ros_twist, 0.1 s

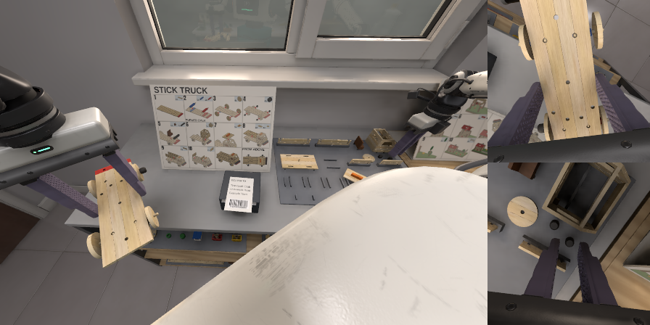R 185 -786 52, 1 1 -100, -23 -97 -1, 26. L 400 78 216, -1 -1 -100, 0 100 -1, 72. Base. Head -33 49. Camera 136 -43 500, 55 -36 -75, -55 -84 0

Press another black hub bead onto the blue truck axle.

right_twist: {linear: {x: -0.003, y: -0.001, z: -0.020}, angular: {x: 0.00, y: 0.00, z: 0.00}}
right_gripper: {position: 0.026}
left_twist: {linear: {x: 0.000, y: 0.000, z: 0.000}, angular: {x: 0.00, y: 0.00, z: 0.00}}
left_gripper: {position: 0.062}
cmd_vel: {linear: {x: 0.000, y: 0.000}, angular: {z: 0.00}}
head: {pan: 0.00, tilt: 0.00}
